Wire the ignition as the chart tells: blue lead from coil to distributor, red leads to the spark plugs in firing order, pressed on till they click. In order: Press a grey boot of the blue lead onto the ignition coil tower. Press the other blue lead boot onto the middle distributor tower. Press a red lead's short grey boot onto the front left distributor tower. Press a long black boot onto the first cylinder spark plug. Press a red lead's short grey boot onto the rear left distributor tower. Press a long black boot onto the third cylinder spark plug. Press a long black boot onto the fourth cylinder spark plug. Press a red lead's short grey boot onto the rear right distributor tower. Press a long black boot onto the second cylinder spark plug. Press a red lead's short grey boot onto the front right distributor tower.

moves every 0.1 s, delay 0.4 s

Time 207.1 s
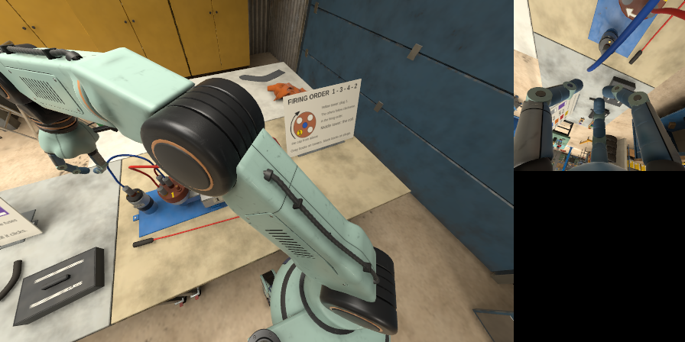C555 R384589319469595497525505403026t500464647i512507646m488506647e483529284 E480555

B452498499
B463499499
B477500500
hold
hold
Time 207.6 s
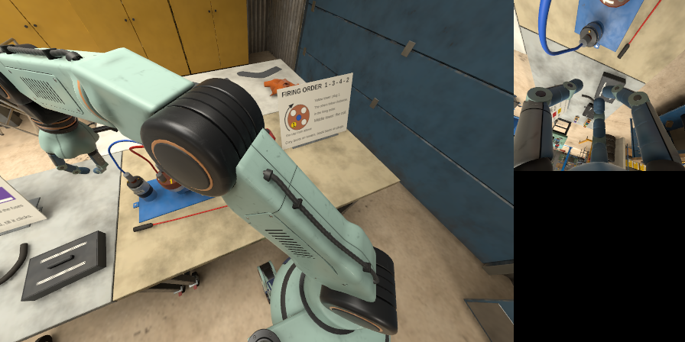C555 R384589319469595497525506403026t500464647i512507646m488506647e484529284 E480555

hold
hold
hold
hold
hold
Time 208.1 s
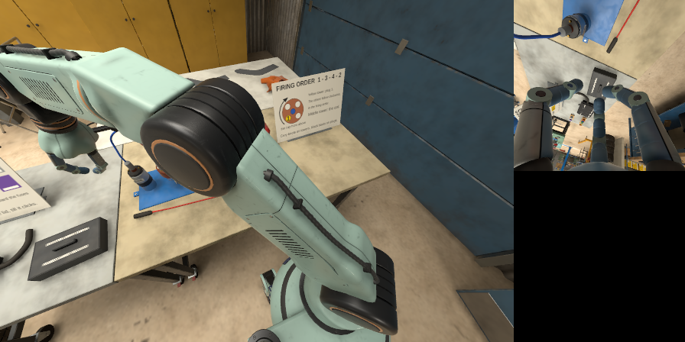C555 R384590319469595497525505403026t500464647i512507646m488506647e483529284 E480555

hold
hold
hold
R493503491501499500500
R485507483503499500500
